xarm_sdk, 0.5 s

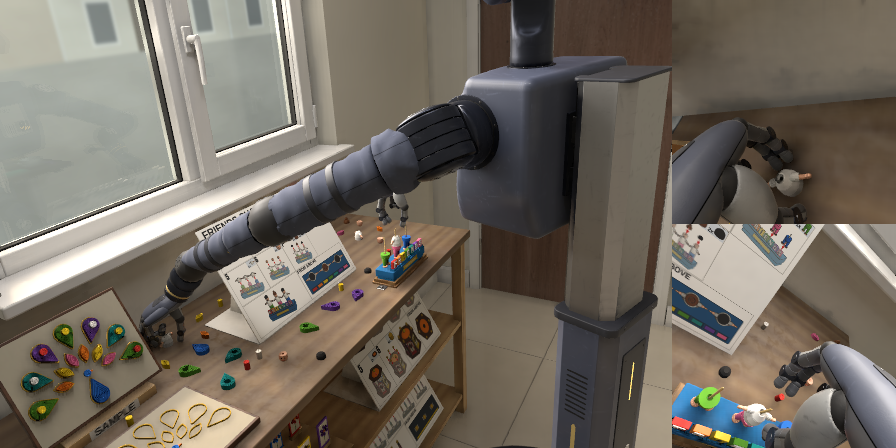R 522 -82 891, -1 -3 -100, 98 18 -1, 37, tips 15 21 124, 24 73 125, 6 73 125, -10 40 66, -21 39 59. L 652 559 756, 4 -3 -100, -55 -84 0, 44, tips 15 -17 124, 24 -77 126, 7 -76 126, -10 -40 66, -21 -39 60. Base. Camera -518 847 1443, 76 -54 -36, -60 -79 -10
right.set_servo_cartesian([522.3, -82.2, 891.4, -179.3, 1.7, 100.5])
right.set_gripper_position(331)
right.move_thumb(15.4, 20.8, 124.2)
right.move_index(24.1, 73.4, 125.1)
right.move_middle(5.9, 72.9, 125.0)
right.move_ring(-9.6, 40.2, 65.8)
right.move_little(-21.2, 39.5, 59.3)
left.set_servo_cartesian([651.7, 558.6, 756.3, 179.8, -3.0, -33.1])
left.set_gripper_position(391)
left.move_thumb(14.6, -17.1, 124.3)
left.move_index(24.0, -76.5, 125.6)
left.move_middle(6.7, -75.9, 125.8)
left.move_ring(-9.9, -40.2, 65.7)
left.move_little(-21.1, -38.8, 59.8)
base.move(0.0, 0.0, 0.0)

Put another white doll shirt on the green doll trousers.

right.set_servo_cartesian([522.3, -82.1, 891.3, -179.3, 1.7, 100.5])
right.set_gripper_position(330)
right.move_thumb(15.5, 21.2, 124.2)
right.move_index(24.1, 73.5, 125.0)
right.move_middle(5.9, 73.4, 124.9)
right.move_ring(-9.6, 40.3, 65.9)
right.move_little(-20.9, 39.5, 59.4)
left.set_servo_cartesian([651.9, 558.8, 755.0, 179.9, -3.0, -33.2])
left.set_gripper_position(239)
left.move_thumb(14.6, -28.1, 124.3)
left.move_index(24.0, -65.5, 125.6)
left.move_middle(6.6, -65.3, 125.5)
left.move_ring(-9.9, -40.3, 65.3)
left.move_little(-20.8, -38.7, 59.8)
